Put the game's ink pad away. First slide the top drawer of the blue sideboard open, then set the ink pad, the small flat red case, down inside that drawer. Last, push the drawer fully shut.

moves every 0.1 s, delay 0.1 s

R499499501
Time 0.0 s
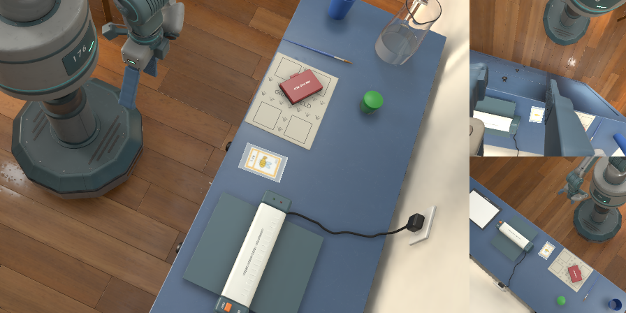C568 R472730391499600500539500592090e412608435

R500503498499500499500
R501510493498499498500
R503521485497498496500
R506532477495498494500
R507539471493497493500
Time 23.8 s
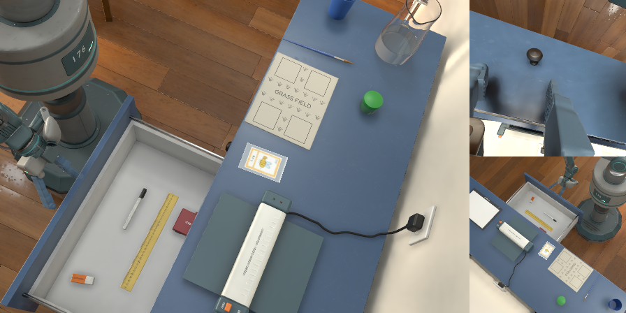C568 R424813354558578475539500592090e385669357

R518498492
R528498487
R536498484
R543498481
R547498479
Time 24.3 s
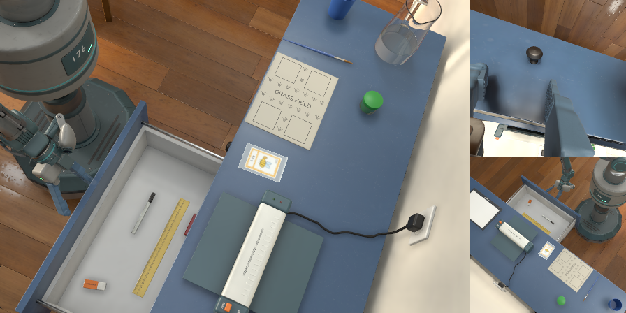C568 R433813350557578476539500592090e399668358

R549498478
R548498478
R548498479
R547498479
R547498479
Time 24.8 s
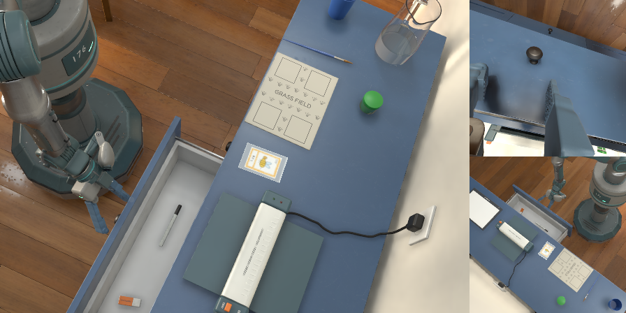C568 R458813340557578476539500592090e421668363

R547498479
R548498479
R547498480
R542498483
R535497486
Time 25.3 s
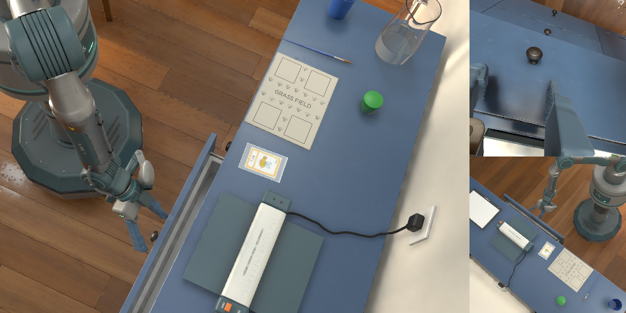C568 R486813327557578476539500592090e436672368

R526497489
R519498492
R513498494500500499500
R510498496
R507498498
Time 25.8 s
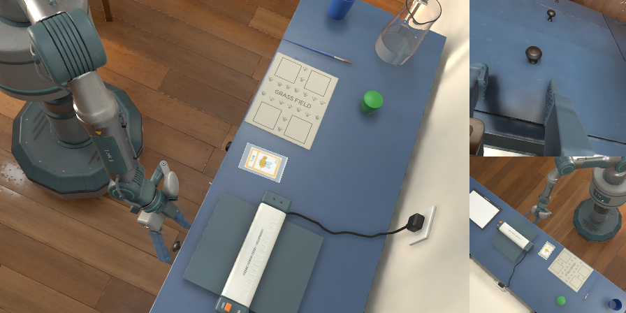C568 R500812322558578476539500592090e442675370

R505499499
hold
hold
R503499499
hold
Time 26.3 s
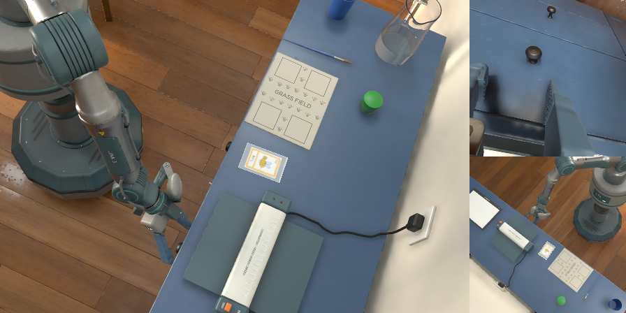C568 R502812321558578476539500592090e443676370

hold
R497495502
R489491505
R474485512
R463479517
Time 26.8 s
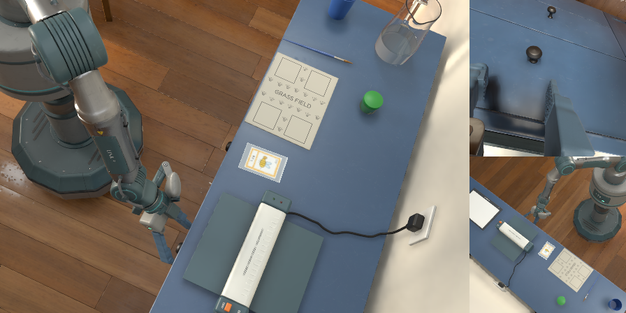C568 R501812321558578476539500592090e442674370

R459477519
R462479519
R471484515
R481489510
R491495506
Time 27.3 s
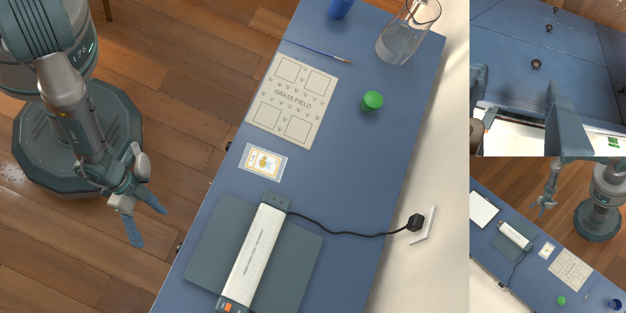C568 R481801330558578475539500592090e431660371

hold
hold
hold
hold
hold
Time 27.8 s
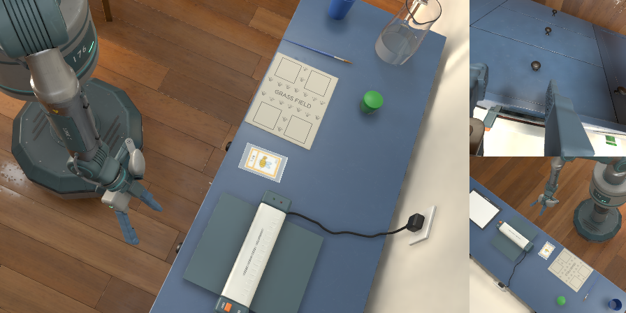C568 R479800331558578476539500592090e430659371

hold
hold
hold
hold
hold
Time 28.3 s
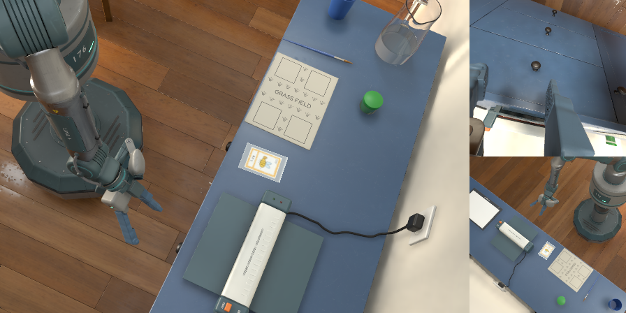C568 R479800331558578476539500592090e430659371

done
